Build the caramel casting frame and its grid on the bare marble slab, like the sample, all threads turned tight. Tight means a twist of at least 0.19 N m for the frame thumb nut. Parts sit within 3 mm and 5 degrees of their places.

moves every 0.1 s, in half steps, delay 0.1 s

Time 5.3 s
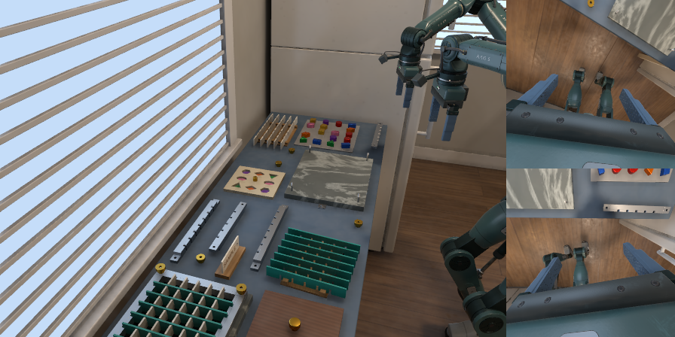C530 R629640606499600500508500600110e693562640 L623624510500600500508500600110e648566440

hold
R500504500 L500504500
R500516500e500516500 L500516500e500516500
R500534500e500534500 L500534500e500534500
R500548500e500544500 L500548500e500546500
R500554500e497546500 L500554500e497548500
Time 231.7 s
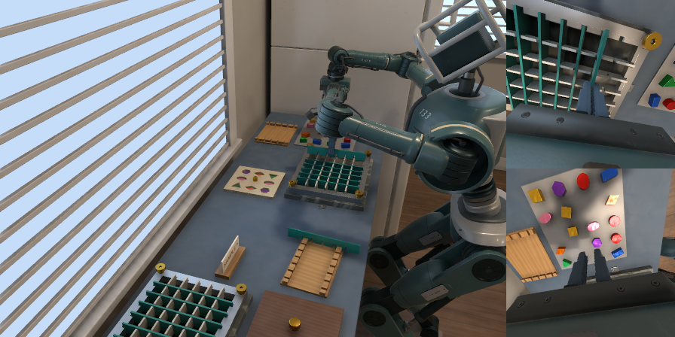C530 R578666650499600499594501467015e651627663 L568682586500600499530501595003e553616513

hold
L499500498
hold
L500502500500502500500
L500506500
L500510500500502500500
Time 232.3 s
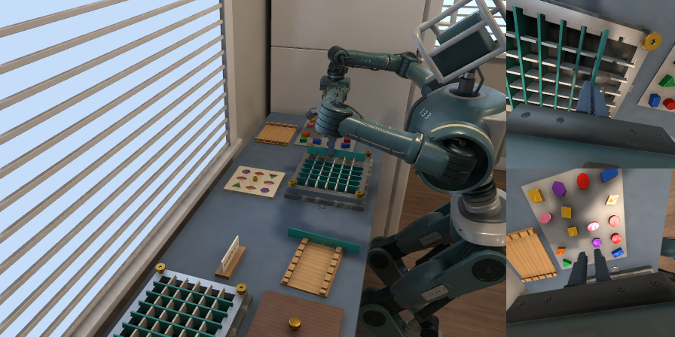C530 R578666650499600499594501467015e651627663 L567682586500600499531501595003e553616513

L500510500
L502510499
L502510499
L500510500
L498510501
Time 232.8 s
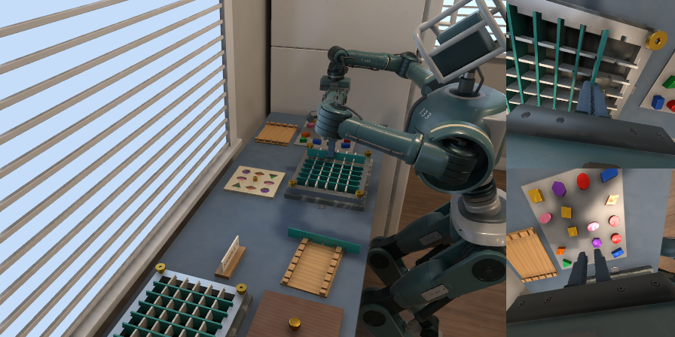C530 R578666650499600499594501467015e651627663 L568685585500600499532501595003e553618513

L500510500
L500510500
L500510500
L500510500
L500512500
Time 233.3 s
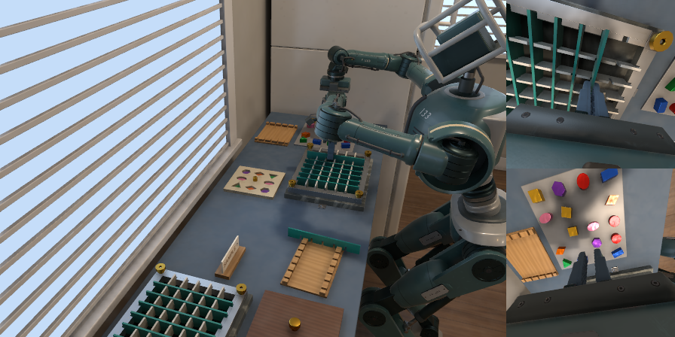C530 R578666650499600499594501467015e651627663 L567687586500600499532501595003e553619513

L500510500
L500510500e501498502
L500510500
L500510500
L500510500
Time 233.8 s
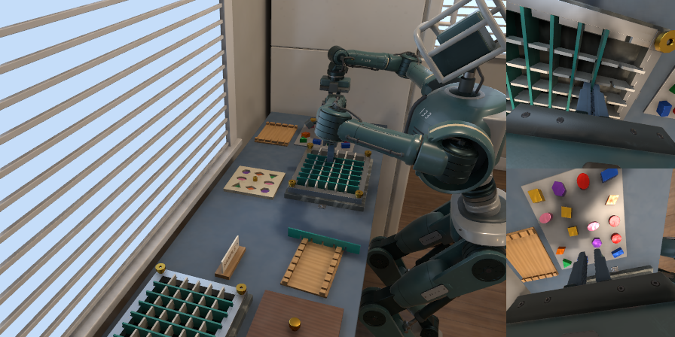C530 R578666650499600499594501467015e651627663 L568690586500600499532501595003e553620514

hold
hold
L500502500500500500511
hold
hold
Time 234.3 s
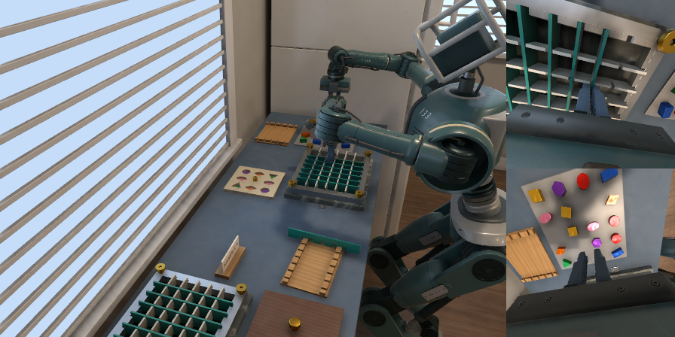C530 R578666650499600499594501467015e651627663 L568691586500600499532501595009e553621514

hold
L500494500
L499472496
L497452490
L492454464500502500500
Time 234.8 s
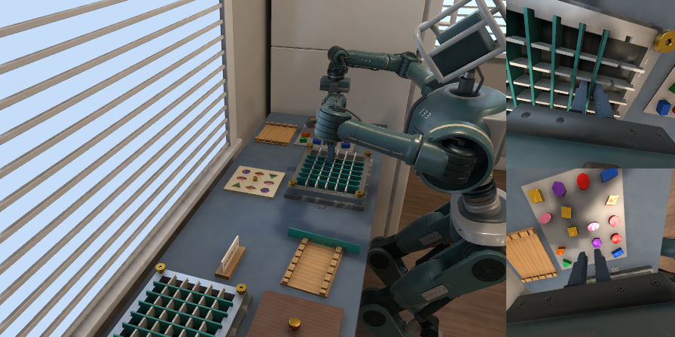C530 R578666650499600499594501467015e651627663 L567687585500600499532501595014e553620514

L485470434
L476486404502502499500e469480404
L472496385e471484386
L471500376499502498500e479490380
L472500373497504500500
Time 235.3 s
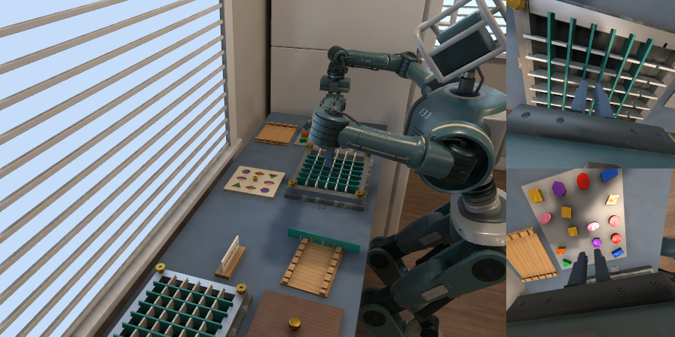C530 R578666650499600499594501467015e651627663 L562682562501600500533500594014e546614494

L472500373
L470502372500504500503
L469502373e524504368
L469500373497502500500e535506370
L472500373497502500500e548510373
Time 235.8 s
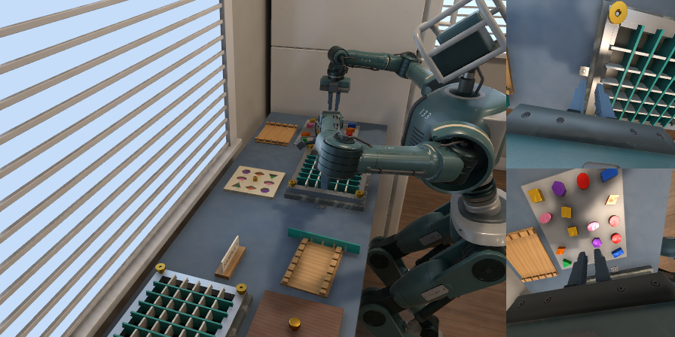C530 R578666650499600499594501467015e651627663 L554682529501600500536499593017e547614458

L472502373497504500500e558518378
L470502372e572520380
L470502374498502501500e580522392
L472508385500502500500
L477514401499502498500
